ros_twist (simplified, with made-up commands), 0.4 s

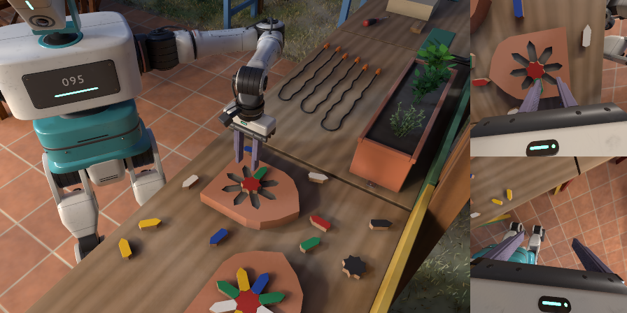R 320 -240 1155, 0 0 -100, 0 -100 0, 128. L 345 375 907, 0 0 -100, -85 -53 0, 40. Base. Camera 984 56 1620, -66 29 -70, 39 92 1

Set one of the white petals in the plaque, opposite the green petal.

right_twist: {linear: {x: 0.000, y: 0.000, z: 0.000}, angular: {x: 0.00, y: 0.00, z: 0.00}}
right_gripper: {position: 0.128}
left_twist: {linear: {x: -0.080, y: -0.249, z: 0.003}, angular: {x: 0.00, y: -0.01, z: -0.11}}
left_gripper: {position: 0.040}
cmd_vel: {linear: {x: 0.000, y: 0.000}, angular: {z: 0.000}}
